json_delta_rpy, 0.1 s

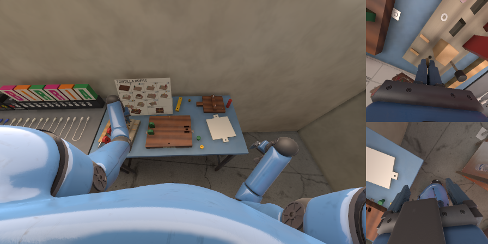R 382 -381 200, 21 -11 -97, -64 -77 -5, 94. L 532 506 94, 1 0 -100, -51 86 0, 9. Base. Camera 99 12 870, 53 8 -84, 16 -99 0

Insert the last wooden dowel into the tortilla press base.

{"left": {"position": {"x": 0.0, "y": -20.6, "z": 10.7}, "rotation": {"roll": 0.0, "pitch": -0.1, "yaw": -2.0}, "grip": 0.00}}
